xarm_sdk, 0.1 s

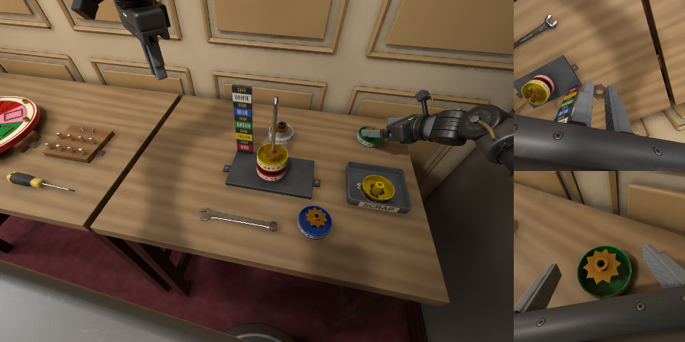R 811 -205 64, 59 57 -58, 70 -72 -1, 108. L 538 344 317, 0 0 -100, 59 80 0, 16. Base. Head 15 50. Camera 125 20 568, 62 17 -77, 26 -97 0
right.set_servo_cartesian([810.8, -205.0, 63.8, -179.5, -54.9, 43.6])
right.set_gripper_position(835)
left.set_servo_cartesian([538.0, 343.9, 317.1, 179.9, -0.2, 143.5])
left.set_gripper_position(124)
base.move(0.0, 0.0, 0.0)
head.move(14.9, 50.2)

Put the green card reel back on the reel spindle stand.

right.set_servo_cartesian([811.9, -204.2, 58.4, -179.5, -54.8, 43.6])
left.set_servo_cartesian([538.0, 344.2, 317.0, 179.8, -0.2, 143.5])
left.set_gripper_position(0)
